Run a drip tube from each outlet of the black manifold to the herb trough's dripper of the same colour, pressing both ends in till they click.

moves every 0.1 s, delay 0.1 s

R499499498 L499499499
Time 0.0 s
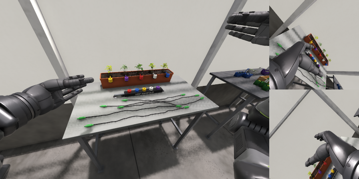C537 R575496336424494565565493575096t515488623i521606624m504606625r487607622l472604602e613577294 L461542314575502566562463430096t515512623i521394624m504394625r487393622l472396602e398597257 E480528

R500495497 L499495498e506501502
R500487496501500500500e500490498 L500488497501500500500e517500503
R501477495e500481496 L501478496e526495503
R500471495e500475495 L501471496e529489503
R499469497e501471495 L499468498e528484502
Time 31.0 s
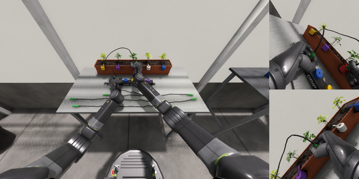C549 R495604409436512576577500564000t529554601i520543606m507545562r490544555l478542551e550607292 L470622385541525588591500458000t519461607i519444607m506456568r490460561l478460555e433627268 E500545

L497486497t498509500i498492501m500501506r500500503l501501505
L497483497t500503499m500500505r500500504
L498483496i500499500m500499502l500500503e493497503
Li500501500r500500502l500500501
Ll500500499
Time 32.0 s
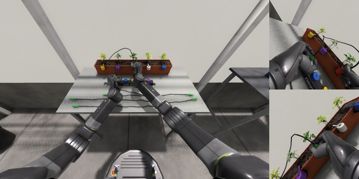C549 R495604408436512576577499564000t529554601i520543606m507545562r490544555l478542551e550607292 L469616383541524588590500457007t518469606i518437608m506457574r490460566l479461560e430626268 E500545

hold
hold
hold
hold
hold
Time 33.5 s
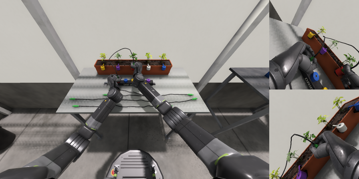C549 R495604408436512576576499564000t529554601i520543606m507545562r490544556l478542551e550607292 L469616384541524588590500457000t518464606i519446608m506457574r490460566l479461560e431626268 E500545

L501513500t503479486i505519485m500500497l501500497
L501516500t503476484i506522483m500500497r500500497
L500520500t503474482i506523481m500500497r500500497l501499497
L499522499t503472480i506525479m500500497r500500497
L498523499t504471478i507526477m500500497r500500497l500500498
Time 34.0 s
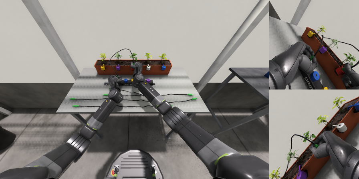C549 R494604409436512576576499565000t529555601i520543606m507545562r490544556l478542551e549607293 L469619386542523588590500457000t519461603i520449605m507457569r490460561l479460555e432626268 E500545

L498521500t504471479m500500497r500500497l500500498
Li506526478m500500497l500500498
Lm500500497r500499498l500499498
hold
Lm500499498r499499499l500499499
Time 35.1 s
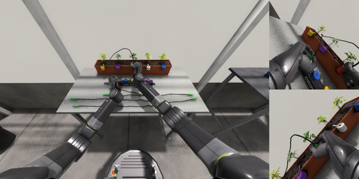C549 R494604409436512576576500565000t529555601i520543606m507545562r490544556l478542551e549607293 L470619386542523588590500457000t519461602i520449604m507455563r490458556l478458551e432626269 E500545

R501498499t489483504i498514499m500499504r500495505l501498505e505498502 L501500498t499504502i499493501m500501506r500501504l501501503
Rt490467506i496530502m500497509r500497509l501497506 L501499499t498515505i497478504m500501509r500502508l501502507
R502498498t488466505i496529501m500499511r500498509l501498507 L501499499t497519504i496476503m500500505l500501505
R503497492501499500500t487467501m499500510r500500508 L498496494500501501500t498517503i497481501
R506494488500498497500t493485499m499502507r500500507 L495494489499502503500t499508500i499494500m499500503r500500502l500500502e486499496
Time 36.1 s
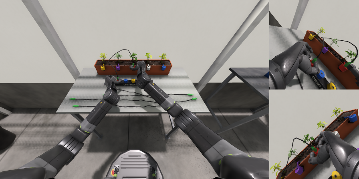C549 R500596393433528569570490571026t517519606i516575608m506544575r490540566l479539559e570608291 L465613375543539581585512449025t517481607i516425607m506456575r490460566l479461559e419624266 E500545

R512478458494491481500e542481502 L493487482493508516500
R518481462494491481500e542478500 L494487483493508516500
R527485464494491481500e545476497 L494488484492508516500
R537489467494491482500e550473493 L495489485492508516500
R543492470494491482500 L496490487492508516500
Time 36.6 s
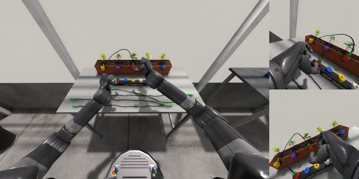C549 R509590376436551557556479581025t516519607i516575608m506544574r490540566l479539559e591598290 L462609368541558571574525437025t516481607i516426607m506456575r490460566l479461560e407618268 E500545

R549494473494491482500 L496492489493507516500
R552495475494492482500 L496493491493507516500
R553498477494492483500e549467473 L496495492493508516500
R554499478495492484500e546466469 L496497493492508516500
R555501480495492484500e543467465 L497499494492508516500
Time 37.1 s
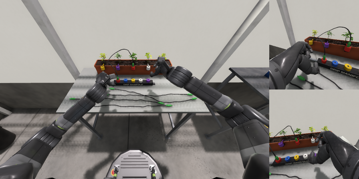C549 R532589363447573543537474589025t516519607i516575608m506544574r490540566l479539559e615583279 L459607363531575558557534426025t516481607i516426607m506456575r490460566l479461560e400610272 E500545

R555502481495493484500e537470463 L498500495492508515500
R554503482495493484500 L498501497493508515500
R554504482495493484500 L497503498493507516500
R554507482494492484500 L498505500493507516500
R554509483494492484500 L498506501493508516500
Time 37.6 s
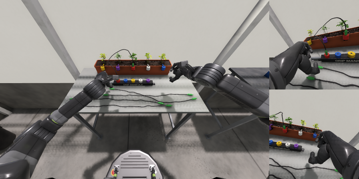C549 R562592353466589530518475595025t516519607i516575608m506544574r490540566l479539559e630570261 L458609361514589544536537414025t516481607i516426607m506456575r490460566l479461560e397604277 E500545

R553511484494492483500 L499508502492508516500
R551514485495492482500 L499509502492508516500e500488512
R549518486494492481500 L499510503493507515500e501488513
R546522487494491481500 L499511503493508515500e502490511
R541527489494491482500 L499512504493508515500e505492511
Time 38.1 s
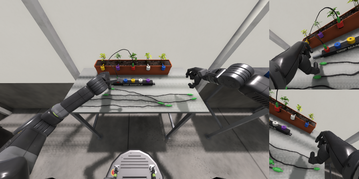C549 R585599347487597519500481598025t516519607i516575608m506544574r490540566l479539559e635562247 L457613362497594533517533407025t516481607i516426607m506456575r490460566l479461560e398598283 E500545

R537531491494491482500 L500513504492508516500
R532535493494492482500 L500515505493507516500
R528537495495492482500 L500517505493507515500
R522537496495493484500 L499517506494507514500
R515535496496494486500 L499517505494506512500
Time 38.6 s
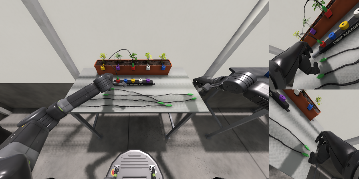C549 R602615343514599509482493598025t516519607i516575608m506544574r490540566l479539559e635563244 L456621364476594523498523403025t516481607i516426607m506456575r490460566l479461560e401596287 E500545

R508529497497496489500 L500514505496505509500
R502521498498497493500 L500511503497503506500
R500511499499498496500 L500506501
L499502500
hold
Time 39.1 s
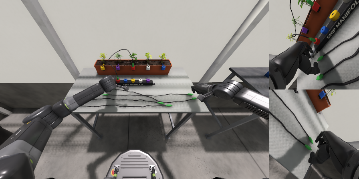C549 R606626342527596507476500597025t516519607i516575608m506544574r490540566l479539559e634565246 L456626366466592520489517402025t516481607i516426607m506456575r490460566l479461560e403596289 E500545

hold
L499499499
hold
hold
R497498500
L498499499
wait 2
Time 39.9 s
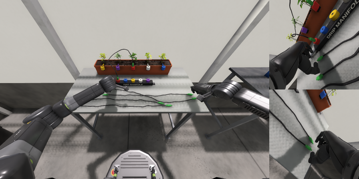C549 R606626342527596507476500597025t516519607i516575608m506544574r490540566l479539559e634566247 L455626366466592520490517402025t516481607i516426607m506456575r490460566l479461560e403596289 E500545

hold
R500507499t500502500i500497500 L499508500500501500500t500498500i500503500
R500516499t501504500i501495500 L499516500500502500500t500496500i500505500
R500521498i501495500 L499522499500503500500
R500518499t500503500i500495500 L499519499i500505500
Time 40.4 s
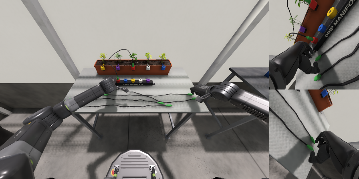C549 R606631342527596506476500597020t517522607i517570608m506544574r490540566l479539559e634567247 L455631366466592520487517402020t517478607i517430608m506456575r490460566l479461560e403598287 E500545

R500514499i500495500 L499515499501502500500i500505500
R499512499t500503500i500495500 L499511500t501497500i501505500
R499507499t501503500i501495500 L499506500t501497500i501505500
Rt501504500i501496501 L499504500t501496500i501505500
Rt500504500i500496501 Lt501497500i500505500e498498501
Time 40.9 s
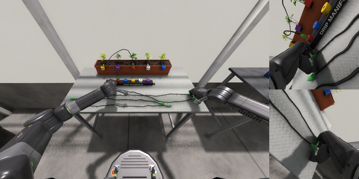C549 R606636342527596507476499597012t517526607i518563608m506544574r490540566l479539559e634569248 L456636366467592522486518403012t516474606i518437608m506456575r490460566l479461560e403600287 E500545

Rt500504500i500495500 Lt501497501i499499500
R499500500t500504499i500495500 Lt502497501
Rt500504499i500495500 Lt502496501i500498500
Rt500503500i500495500 Lt502496501
Rt501505498i501495497 Lt501496501
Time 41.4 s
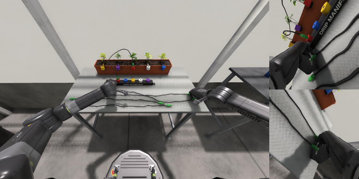C549 R606636342527596507476500597004t517532607i518557608m506544574r490540566l479539559e634569248 L456636366467592522486518403006t516467606i518436608m506456575r490460566l479461560e403599287 E500545

Rt503518490i504483489m500500497r500500497l500501498
Rt504529479i506475478l501500497 Lt501498501
Ri507475478m500500497r500500497l501500497
Rt504529479i507473475m500500497r500500497l501501497 Lt501499501
Rm500500497r500500497l501500498 Lt501498501
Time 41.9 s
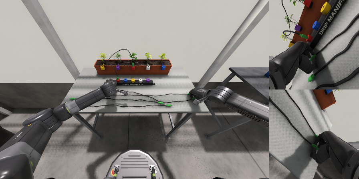C549 R606636342527596507476500597000t518536604i519557607m506544570r490540562l479539556e634569248 L455636366467592522486518403004t516465606i518436608m506456575r490460566l479461560e402599287 E500545

Rt504524484i507474479m500500497r500500497l500500498
Rt504526481i507471475m500500497r500500497l500500498 L498499500t501504500
Rm500500497l500500498 L498493500t501508501i500497500
Rt504525483i507473477m501500497r500501497l500501498 L499486500t500513502i499492500
Rt505526481i508471475m501500497 L500479500t499513500i498490499
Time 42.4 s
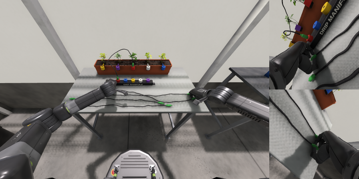C549 R606636342527596507476500597000t518537604i519558607m507544565r491540558l479540552e634569248 L455633366467592522486518403015t517474607i517431608m506456575r490460566l479461560e402598287 E500545

Rm500501498 L499478499i499493500
Rr499501499l500501499 L499481499
Rm500501499 L499487499t500502500i500499500
L499493500
Rr500502499l500501500
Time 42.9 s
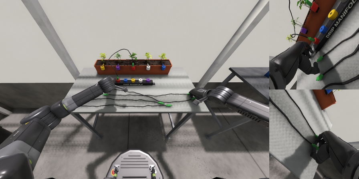C549 R606636342527596507476500597000t518537604i518558607m507545563r490541556l478541551e634569248 L455626366467592522486518403024t517480606i517426608m506456575r490460566l479461560e402596288 E500545

hold
hold
L499509498t500497500i500504500
L498518497t500496500i500505500
L498523497499501499500i500505500
L498519498t501497500i501505500
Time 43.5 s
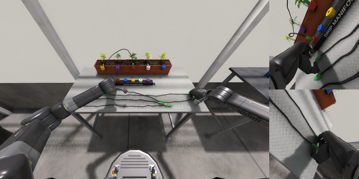C549 R606636342527596507476500597000t518537604i518558607m507545563r490543556l478542551e634569248 L455632365467592521485517403018t517477606i517431608m506456575r490460566l479461560e402598287 E500545

L499515499t501497500i501505500
L499511499i500505500
Rt504526482i508471474 Lt500497500i500505500
Rt504523485i507473477l500500499 Lt501496500i500505500
Rt503519489i506476481m500501498r500501498l500501498 L498504500t502496500i501505500
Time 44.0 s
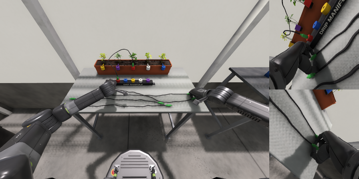C549 R606636342527596507476500597000t518537604i518558607m507545563r490543556l478542551e634569248 L455635365468592521485517403012t516474606i518437608m506456574r490460566l479461560e402599286 E500545

Rt502515492i505478485m500501497 Lt502495500i500499500
Rt501511495i504482488 Li500498500
Rt502513493i504481487m500500501 Lt502496501
Rt502517491i505479484r500500501l500499501 Lt502497501
Rt502514493i504482487 Lt502497501
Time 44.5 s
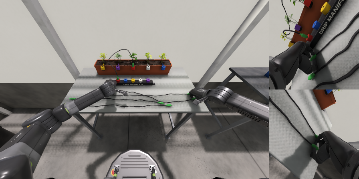C549 R606636342527596507476500597001t518535605i519557607m507546561r490544554l478543549e634569248 L455636365468592521485517403007t516468606i518437608m506456575r490460566l479461560e402599286 E500545

Rt503517491i505479484m500499501 Lt501497501
Rt503521488i506477481l501500501 Lt501497501
hold
Rt502517491i505480485m500501499r499500499l500500499
Rt501514493i504482487l500500499 Lt501499501
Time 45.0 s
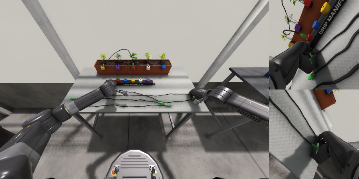C549 R606636342527596507476500597001t518535605i519557607m507545562r490544555l478542550e634569248 L455636365468592521485517403003t517464606i518437608m506456575r490460566l479461560e402599286 E500545

Rt502518491i505479484
Rt503519489i506478482m500499501r500500501l501500501 Lt502496497i501508496m500500499r500500499l500500499
Rt504524485i507475478 L499501499499500501500t504483489i504520488m500500497r500500497l500500498
Rt504526482i507473474 L499500499496500501500t505473479i506527479l500500497
Rt504528481i507472473 L500499498495500501500t505471477i507528477m500500497r500500497
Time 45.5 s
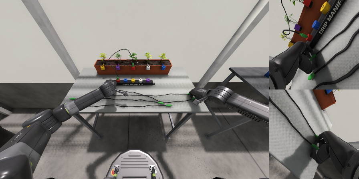C549 R606636342527596507476500597001t518536604i519557607m507545562r490544556l478542550e634569248 L455636365467592520485515402001t517463605i518439607m506456572r490460564l479461558e402599286 E500545

Lt505470476i507529476m500500497r500500497l501499497
Rt504524485i507474476 Lt505472477i506529477m500500497r500500497
Rt504526482i507471473 Lt505475480i506527481m500500497r500500497l501499498
L499499500t504479484i505524484m500500497r500500497l500500498
Rt504524485i507473476 Lt503483488i504521488m500500497l500500498
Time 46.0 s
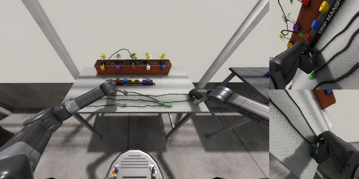C549 R606636342527596507476500597000t518536604i519558607m507545562r490544556l478542550e634569248 L455636365467593517485512402000t518462606i518438607m506456567r490460560l479460554e403599287 E500545

Rt504526483i507471473 Lt502486490i503517491m500500497r500499497l500500498
Li503515491m500500497l500499498
hold
Lt501486491i501515491m500499498r499499499
hold
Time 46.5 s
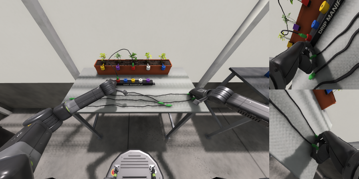C549 R606636342527596507476500597000t517536604i519558607m507545562r490544556l478542550e634569248 L455636365467593517485512402000t517462604i522440607m506456563r490459557l479459551e403599287 E500545

Lt503487493r500498499l500499499
hold
hold
hold
hold
R499490499501501503500 L499489499501498497500e497494501
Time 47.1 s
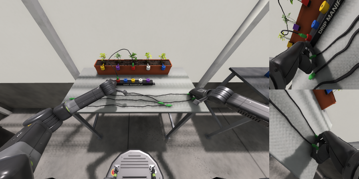C549 R606636342527596507476500597000t517536604i519558607m507545562r490544556l478542550e634569248 L455636365467593517485512402000t516462605i522440607m506455563r490457556l478458550e403599287 E500545

R499478500501503506500 L499477499502497494500
R498461502503505509500t505524485i507472474 L499461500504495491500
R496451503503505512500t504521488i506474478m500501499r500500499l500500499 L499452500505494488500
R494444505504506514500t503517491i505477481m500501498r500501498l500501498 L500442502506492486500
R492441507504507516500t503513494i505480485m500501498 L501439502507492484500t504487492r499499500e497486507
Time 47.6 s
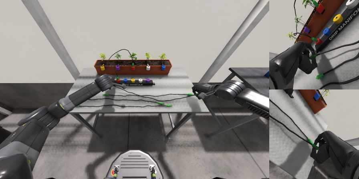C549 R604617344510599510485492598001t517536604i519557607m507546561r490544554l478543549e635563244 L456616366482596521497521402000t516462605i522440607m506455563r490457556l478458550e400595288 E500545

R490442508504507516500t502509497i503484488 L502439503507491484500e499486509
R489441509504507516500m500500501l500499501 L503439503508491483500e501486510
R487442510504507516500r500500501 L504439504507491483500
R485443512504507517500e499495508 L504441505507491483500
R484445514504507517500 L505444507508491483500
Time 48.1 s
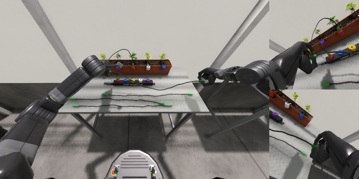C549 R598593348487598516498484599002t518534606i520557607m507546561r490544555l477542550e635560245 L459590368502595530517530406000t517462605i522440607m506455563r490457556l478458550e402588293 E500545

R483447517504507517500t501512494m500499501l501500501 L505449508508491483500t504487493
R481452522505508518500 L507455510508491483500
R479457526505508519500 L508460512508491483500
R477464531505508519500 L509468515508491483500
R476470534505508518500 L510474517508491482500
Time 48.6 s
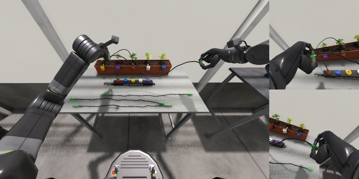C549 R589571360461588526516479596002t518534606i520557607m507545562r490544555l478542550e632562256 L463569374523587544539533414000t518462605i522440607m506455563r490457556l478458550e409585298 E500545

R474477539505508518500 L511482518508491482500
R473482542505508518500e482508536 L513488519508490482500e519505506
R471489544505508518500t502514493i503484488r500499500e480509536 L516495518508490483500
R469495543505508518500t502518490i504481485e478511535 L520501516508491483500
R464500540505508519500t503521488i505479483e476515533 L526509511508491483500
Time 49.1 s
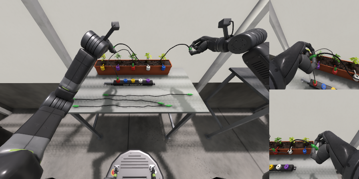C549 R575563381441571538535480591002t519534606i519557606m507545562r490543556l478542550e624566273 L471564383538572559561529426000t518462605i522440607m506455563r490457556l478458550e419588301 E500545

R461504536505508518500t503524485i506477480 L531516508508491483500
R456509532505508518500t503527482i507475477 L537524502508491483500t505486493e532527494
R453514528505509518500t503529479i508473474 L541532498508491483500e527523493
R450518523505508518500 L544537494508491484500e526523491
R449521518505508517500t503528481 L543539492507492485500e530524488
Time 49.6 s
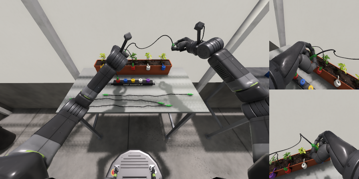C549 R554567397429548551552486584000t520536605i519557606m507545562r490543556l478542551e610576286 L490575385545552573578518440000t520463605i522440607m506455563r490457556l478458550e432599298 E500545

R449528514504507516500i508472473 L542543491507493486500e534528484
R451532512504507516500t502525483i508472475 L539546491506493487500e533527481
R457539510504507515500t501522486i507474478 L534549493506494488500e530525480
R463543509504507514500t500519489i506476481 L528551494505494488500e527522480
R472545506503506512500t500515492i505479484m500501499r500501499l500500499 L521550496505495490500e519516484
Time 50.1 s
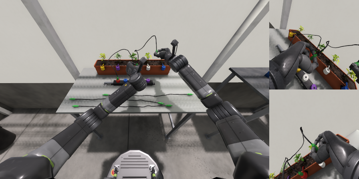C549 R533583403426526562563496578000t520536605i519558607m507545562r490543556l478542551e590597290 L508598382545535582586506450000t520463606i522440607m506455563r490457556l478458550e447611289 E500545

R482540504503505509500t500516491i505478483 L514543497504496492500e509507492
R491532502502503506500t499513493i504482487 L507534499503497494500e503502497
R495524500502502503500t499511495i503485489 L502524499501498496500
R498512500501501502500m500499501l501500501 L500513499
Rr500500501 L499504499500500499500
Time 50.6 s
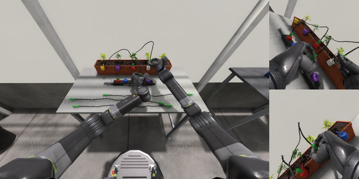C549 R528598405427516566567500574002t518534606i520557607m507545562r490544555l478542550e579609286 L512613382544527586589500454000t520463606i522440607m506455563r490457556l478458550e450614286 E500545

hold
hold
hold
hold
hold
